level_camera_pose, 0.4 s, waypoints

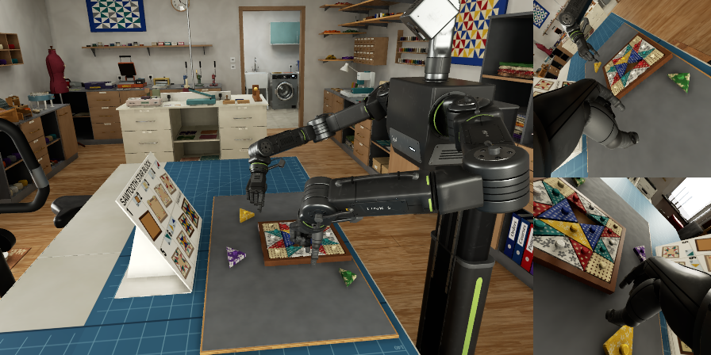R -28 529 1188, 1 100 -1, -16 -1 -99, 24, tips 12 14 104, 13 65 105, 6 37 62, -9 34 55, -18 33 49. L 94 457 756, 0 100 0, 17 0 -99, 24, tips 12 -14 105, 13 -64 105, 5 -37 62, -8 -34 56, -18 -33 50. Base. Camera 597, -1 33 94, 100 2 0
R493632547501600499484499401024t500500500i500500500m500500500r500500500l500500500 L523614439500600500517500401024t500500500i500500500m500500500r500500500l500500500 B500500500

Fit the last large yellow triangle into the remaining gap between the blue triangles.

R479638560500600500459500409024i500501500 Lr500500499
